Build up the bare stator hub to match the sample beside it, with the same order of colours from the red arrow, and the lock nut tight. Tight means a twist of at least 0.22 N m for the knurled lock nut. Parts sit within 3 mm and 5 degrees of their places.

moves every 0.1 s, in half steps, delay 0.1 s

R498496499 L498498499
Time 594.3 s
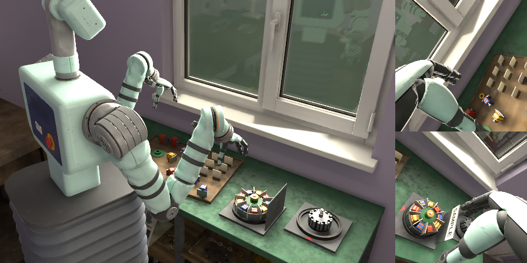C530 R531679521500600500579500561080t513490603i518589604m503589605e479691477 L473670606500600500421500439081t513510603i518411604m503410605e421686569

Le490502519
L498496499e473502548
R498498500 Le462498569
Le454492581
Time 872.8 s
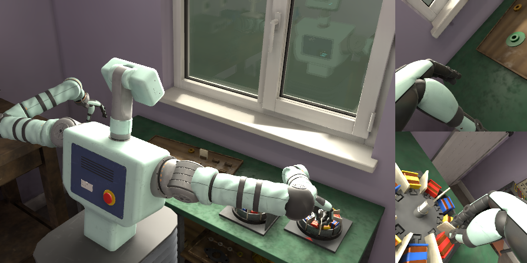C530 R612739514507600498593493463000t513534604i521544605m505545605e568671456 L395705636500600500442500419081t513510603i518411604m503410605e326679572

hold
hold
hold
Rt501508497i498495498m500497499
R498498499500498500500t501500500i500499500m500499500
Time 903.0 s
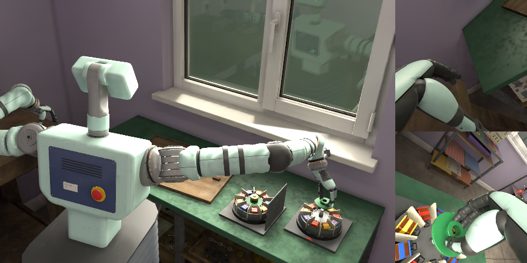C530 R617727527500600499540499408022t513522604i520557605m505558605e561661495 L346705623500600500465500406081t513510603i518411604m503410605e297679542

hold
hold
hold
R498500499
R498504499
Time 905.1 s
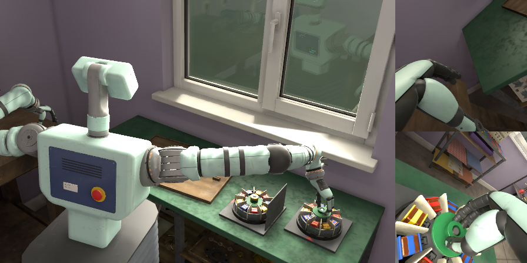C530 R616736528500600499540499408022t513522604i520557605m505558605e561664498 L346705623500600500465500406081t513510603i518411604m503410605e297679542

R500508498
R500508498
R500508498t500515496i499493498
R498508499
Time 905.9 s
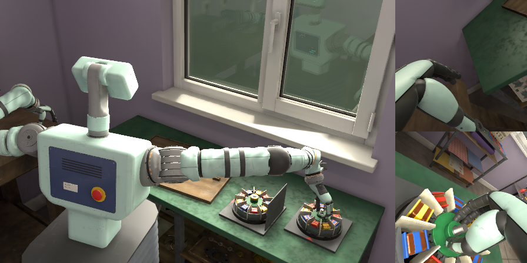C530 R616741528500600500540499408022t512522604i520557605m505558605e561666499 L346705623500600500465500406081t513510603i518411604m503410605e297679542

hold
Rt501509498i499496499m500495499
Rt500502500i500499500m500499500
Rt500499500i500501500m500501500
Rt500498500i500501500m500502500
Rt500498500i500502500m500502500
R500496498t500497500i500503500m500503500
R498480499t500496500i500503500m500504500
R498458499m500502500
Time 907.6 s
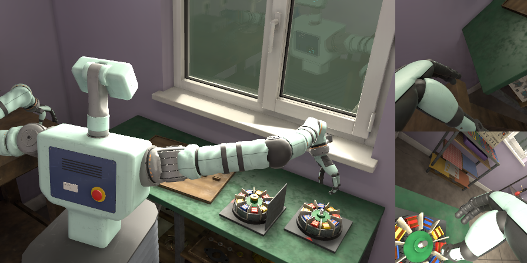C530 R616709527500600500540500408044t512511604i520567605m505568605e559654492 L346705623500600500465500406081t513510603i518411604m503410605e297679542

hold
R500498498
hold
R498498507500496502500
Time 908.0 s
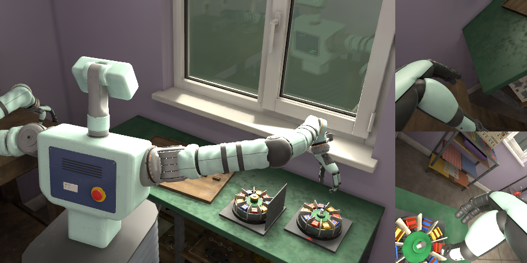C530 R616709528500600499540499408044t512511604i520567605m505568605e559655493 L347705623500600500465500406081t513510603i518411604m503410605e297679542

R493502529501486506500
R485506557503472512500
R475510589505456519500
R463512616508442525500
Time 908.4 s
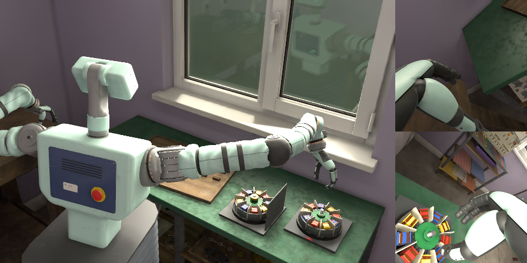C530 R613711540491600500558506419044t512511604i520567605m505568605e560657498 L346705623500600500465500406081t513510603i518411604m503410605e297679543

R448514639509428527500
R432514655509416529500
R412510668510404531500
R391508676512394530500
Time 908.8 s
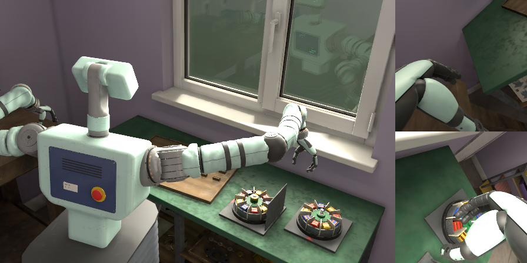C530 R598715573470595493591526467044t512511604i520567605m505568605e559664515 L346705623500600500465500406081t513510603i518411604m503410605e297679542

R372504674513386528500e474548595
R358498667516380525500e465552597
R347494656520378522500e454548596
R342490643523380517500e443546595
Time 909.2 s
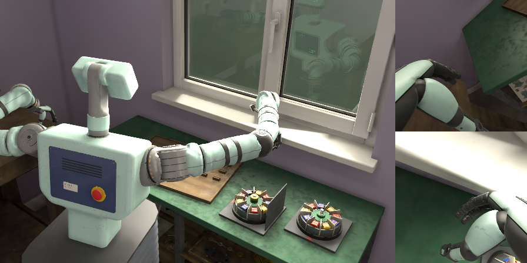C530 R568715610468591473575542551044t512511604i520567605m505568605e552673536 L346705623500600500465500406081t513510603i518411604m503410605e297679542

R338488627526382512500e437542588
R338486612529386507500e430538581
R345484598532394504500e426534574
R353486582534406504500e429530561
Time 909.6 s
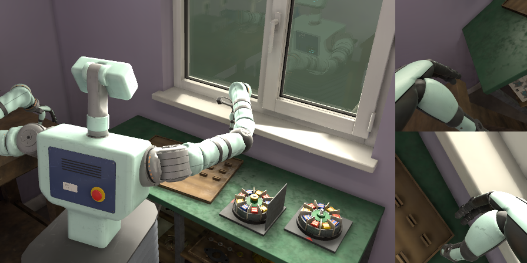C530 R534713635488595471506530595044t512511604i520567605m505567605e537681554 L346706623500600500465500406081t513510603i518411604m503410605e297679542

R366486564533416502500e430528550
R381484550531428501500e433522544
R398486538529442499500e442518533
R418490527525454500500e452516524
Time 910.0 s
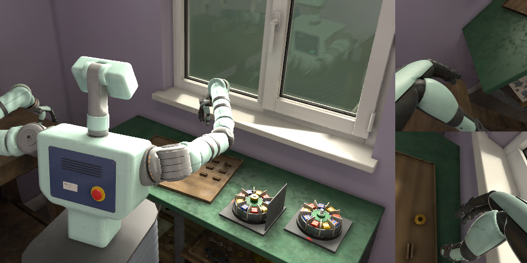C530 R508710648499599490453509588044t512511604i520567605m505568605e523686563 L346706623500600500465500406081t513510603i518411604m503410605e297679542

R439492519519466501500e463510517
R461494510513478501500e474506513
R482496502506490500500
hold
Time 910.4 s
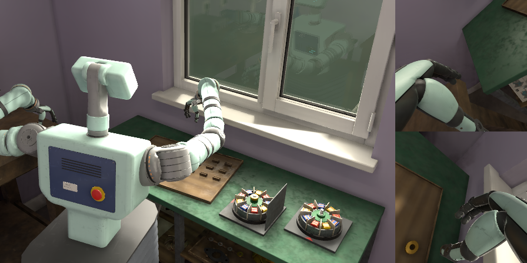C530 R498710652500600500438500578044t512511604i520567605m505568605e518688566 L346706623500600500465500406081t513510603i518411604m503410605e297679542

hold
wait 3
R503496495
hold
hold
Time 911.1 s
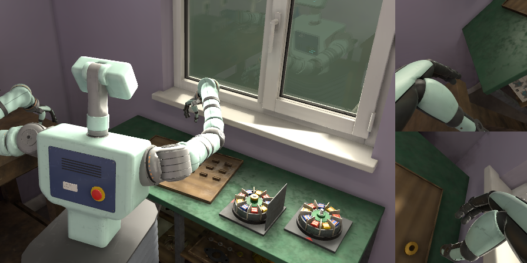C530 R498710651500600500438500578044t512511604i520567605m505568605e518688566 L346706623500600500465500406081t513510603i518411604m503410605e297679542

hold
R501522496
R501548496
R501556498
R501556498502500500500
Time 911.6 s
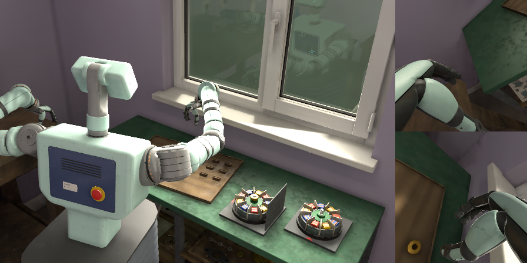C530 R498717651500600500438500579044t512511604i520567605m505568605e517692564 L346706623500600500465500406081t513510603i518411604m503410605e297679542

R501556496
R501554496
R501554498
R500556498
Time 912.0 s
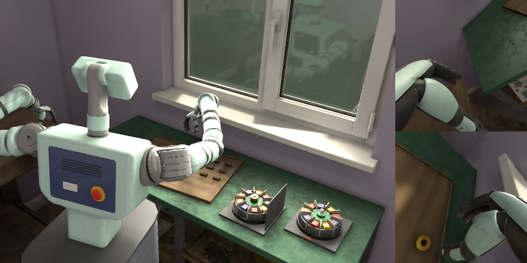C530 R499730651500600500438500579044t512511604i520567605m505568605e516698563 L346706623500600500465500406081t513510603i518411604m503410605e297679542

R501556496
R501552496
R499530496
hold
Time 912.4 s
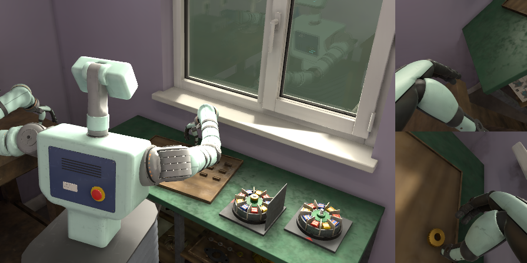C530 R498742651500600500438500578044t512511604i520567605m505568605e514702562 L346706623500600500465500406081t513510603i518411604m503410605e297679542

R501496498
hold
hold
R501516496
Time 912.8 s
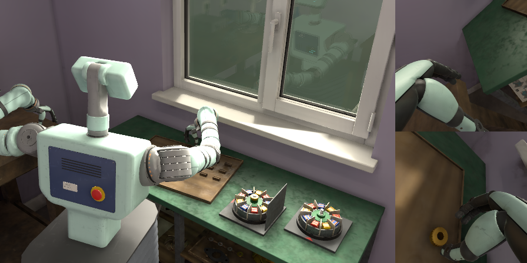C530 R498742651500600500438500579044t512511604i520567605m505568605e514702562 L346706623500600500465500406081t513510603i518411604m503410605e297679542

R500534494
R500536494
R499530496t501503500i500497500m500497500
R500520498t501505500i500498500m500498499
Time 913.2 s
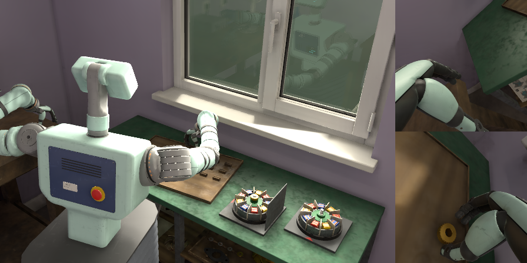C530 R498749651500600500438500578044t512511604i520567605m505568605e512704561 L346706623500600500465500406081t513510603i518411604m503410605e297679542

R501512498t500503500m500498500
R501504496500498500500t500505500i500495500m500495500
Rt500504500
Rt500504500i500495500m500495500
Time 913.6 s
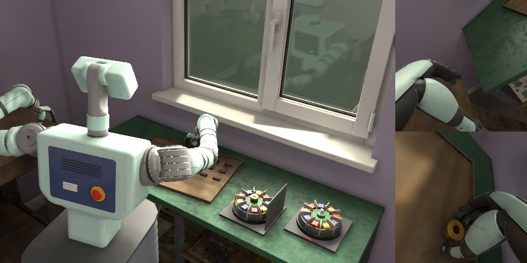C530 R498752651500600500437500578035t513516604i520563605m505564605e512704562 L346706623500600500465500406081t513510603i518411604m503410605e297679542

Rt500504500i500496500m500495500
Rt500504500i500496500m500495500
Rt500504500i500496500m500495500
Rt500501500i500495500m500495500
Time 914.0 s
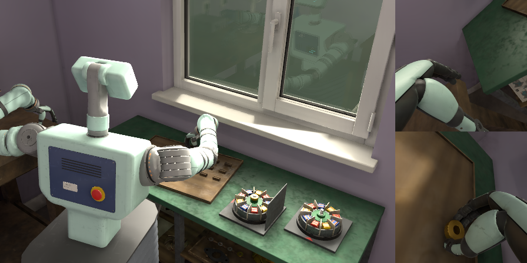C530 R498752651500600500437500578025t513520605i520558605m505558606e512704562 L346706623500600500465500406081t513510603i518411604m503410605e297679542

Rt500503499i500499499m500498499
R501494498t501510498i499497499m500496498
R501480498500502500500t501517495i499495498m500495497
R500462498i499494499m500494498
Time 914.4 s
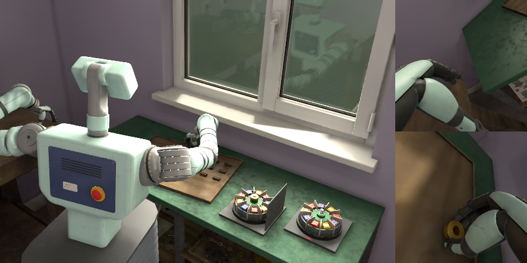C530 R498751651500600500438500578023t513521604i520557605m505557605e512704562 L346706623500600500465500406081t513510603i518411604m503410605e297679542

R499436496t501516496i499492499m500492498
R502416493t501514496i499492498m500492497
R514410482500502500500i499491498
R529414468500504500500
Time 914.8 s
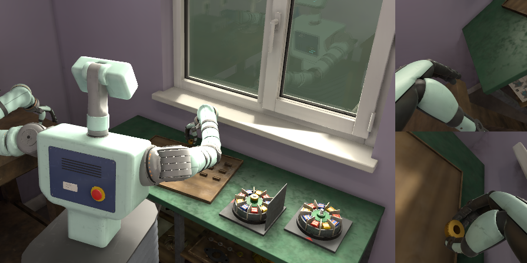C530 R499735650501600500439500579022t513522604i520557605m505556605e517701561 L346706623500600500465500406081t513510603i518411604m503410605e297679542

R547436449500506500500
R562460435500508502500
R572482424499510502500
R576494417498512500500
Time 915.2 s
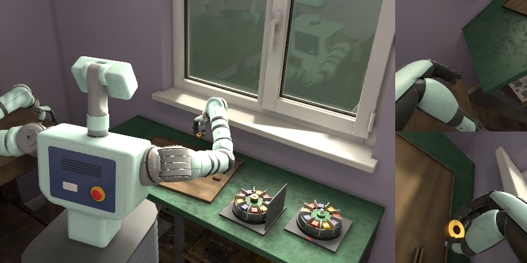C530 R512725637500600501444499583022t513522604i521557605m505556605e530705550 L346706623500600500465500406081t513510603i518411604m503410605e297679542

R578498417498512500500
R578498417499510502500
R580500416498510500500
R580500416498512500500
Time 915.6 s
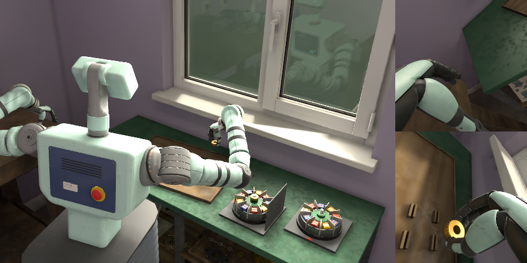C530 R529725619501600501451499587022t513522604i521557605m505556605e543708532 L346706623500600500465500406081t513510603i518411604m503410605e297679542

R578498417498512500500
R578498415498510500500
R578500417498510500500
R580500416498512500500e520496423
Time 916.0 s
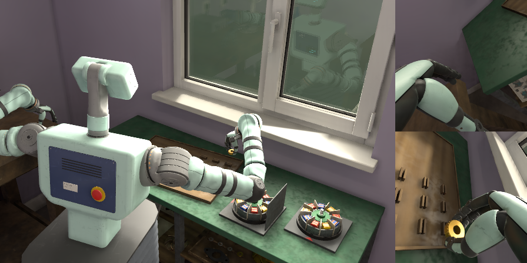C530 R545725602501600501459500591022t513522604i521557605m505556605e551707513 L346705623500600500465500406081t513510603i518411604m503410605e297679542

R578498417499512502500e514496424
R578498417498512500500e513492427
R578498417498512500500
R578496417500512500500
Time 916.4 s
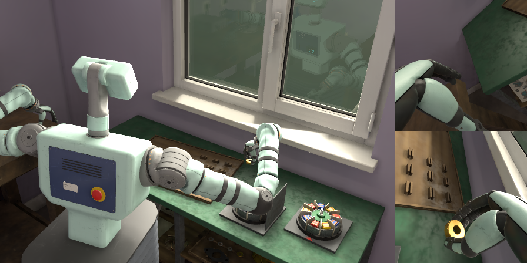C530 R562725584500600501467499594022t513522604i521557605m505556605e554706497 L346705623500600500465500406081t513510603i518411604m503410605e297679542

R575476420500510498500
R572456424498510499500
R570446427498510500500e509462461
R568448425498510500500
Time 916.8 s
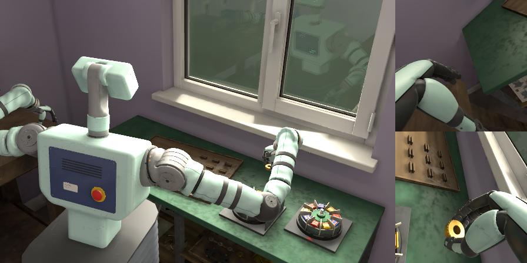C530 R578718567500600501474499597022t513522604i521557605m505556605e555699485 L346705623500600500465500406081t513510603i518411604m503410605e297679542

R571466422498512500500
R576488417500512500500
R580498416500512500500
R578502417498512499500
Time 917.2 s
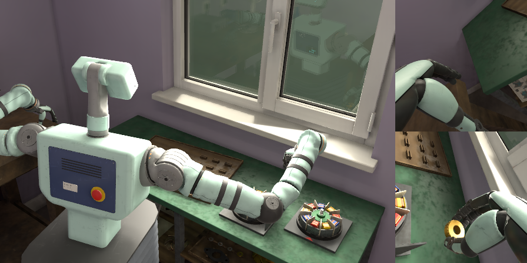C530 R594714550500600501483499598022t513522604i521556605m505556605e555694477 L346705623500600500465500406081t513510603i518411604m503410605e297679542

R573520420498512499500e495504489
R570538425500512498500
R564544433500510498500
R555544439498508499500
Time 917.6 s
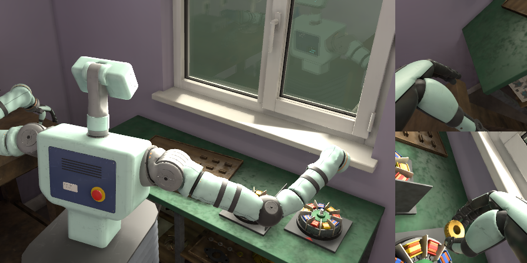C530 R610721535500600501490499600022t513522604i521556605m505556605e555696476 L346705623500600500465500406081t513510603i518411604m503410605e297679543

R541538451498506499500
R528534464498506499500
R514528482
R504522493
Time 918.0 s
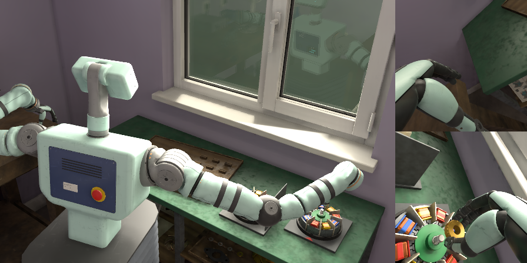C530 R616729527500600500494500600022t513522604i521556605m505556605e555697478 L347705623500600500465500406081t513510603i518411604m503410605e297679543

hold
R498502499
R498498499
hold
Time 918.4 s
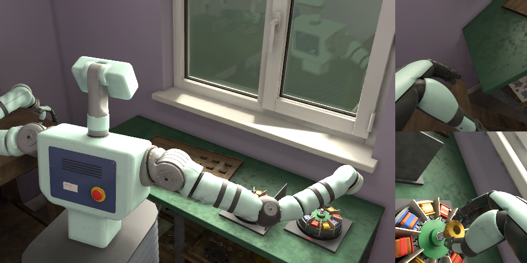C530 R617731527500600500494500600022t513522604i521556605m505556605e554698478 L347705623500600500465500406081t513510603i518411604m503410605e297679543

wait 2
R498496499
R496496501
hold
Rt502515496i498492497m500493498
hold
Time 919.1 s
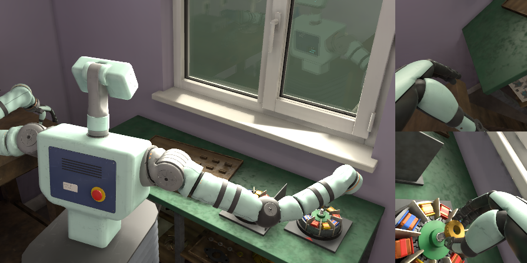C530 R616731527500600500494500600022t513522604i521556605m505556605e554698478 L347705623500600500465500406081t513510603i518411604m503410605e297679543

hold
hold
R500498498
R500502498
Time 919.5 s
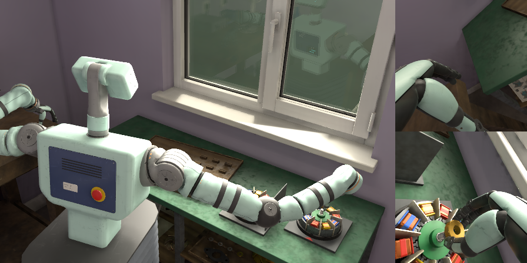C530 R616731527500600500494500600022t513522604i520557605m505556605e554698478 L347705623500600500465500406081t513510603i518411604m503410605e297679543

R498502499
R498502499
R497504497
R498506499
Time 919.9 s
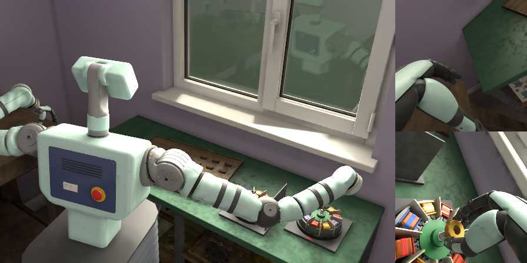C530 R616732527500600500494500600022t513522604i520557605m505556605e554698478 L347705623500600500465500406081t513510603i518411604m503410605e297679543

R500506498
R500506498
R498506499
R498504499
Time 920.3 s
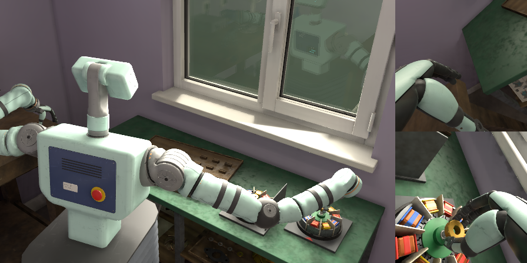C530 R616734527500600500494500600022t513522604i520557605m505556605e554699478 L347705623500600500465500406081t513510603i518411604m503410605e297679543

R498504499
R498506500
R500506498
R500502498
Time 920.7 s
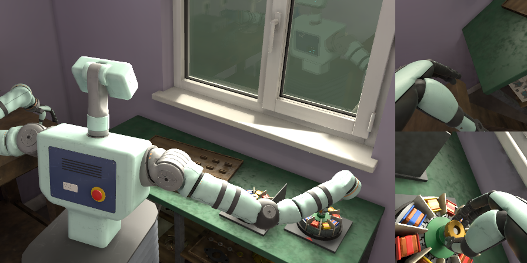C530 R616736527500600500494500600022t513522604i520556605m505556605e553700478 L347705623500600500465500406081t513510603i518411604m503410605e297679543

hold
hold
R500500498500546500500t502524491i498487496m500488495
R500500498500592500500t503534485i497482494m499483493e462538429
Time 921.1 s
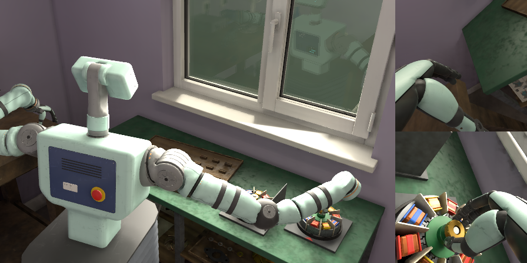C530 R616737527500600499508501600022t514522604i520556605m505556605e552702475 L347705623500600500465500406081t513510603i518411604m503410605e297679543

R497498497502608500500t503535484m499484493
R498498499502610500500e469518450
R500500500502610500500i498481493m501484492
R500500500501608498500e496508499
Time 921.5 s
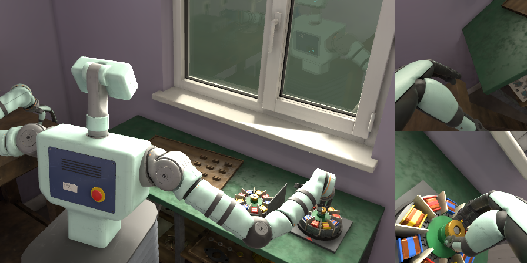C530 R616737527499600499578501562020t513523604i519556605m504555605e546706464 L346705622500600500465500406081t513510603i518411604m503410605e297679543

R500498500500608498500
R500498500500610500500
R500498500500612500500
R500498498500612498500e512530596
